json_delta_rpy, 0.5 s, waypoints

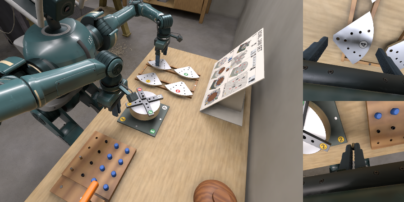R 340 -120 123, 0 -1 -100, 0 -100 1, 6. L 331 365 58, 0 1 -100, 1 -100 -1, 110. Base. Camera 592 -429 617, -24 62 -75, 91 41 5

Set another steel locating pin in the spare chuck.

{"right": {"position": {"x": 39.0, "y": 96.2, "z": 20.1}, "rotation": {"roll": 0.3, "pitch": -0.1, "yaw": 0.0}, "grip": 0.00}, "left": {"position": {"x": -0.1, "y": 0.0, "z": -0.3}, "rotation": {"roll": -0.1, "pitch": 0.0, "yaw": 0.0}}}
